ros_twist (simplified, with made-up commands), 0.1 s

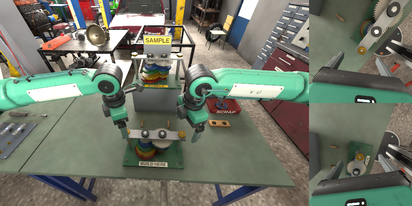R 423 -134 212, 1 0 -100, -95 -31 -1, 107. L 444 113 211, 0 0 -100, -94 -35 0, 98. Base. Camera 139 -3 607, 73 -2 -68, -3 -100 0

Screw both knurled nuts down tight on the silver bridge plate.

right_twist: {linear: {x: -0.012, y: -0.099, z: 0.097}, angular: {x: 0.00, y: 0.01, z: 0.68}}
right_gripper: {position: 0.110}
left_twist: {linear: {x: 0.004, y: 0.101, z: 0.103}, angular: {x: 0.00, y: -0.01, z: 0.68}}
left_gripper: {position: 0.110}
cmd_vel: {linear: {x: 0.000, y: 0.000}, angular: {z: 0.00}}
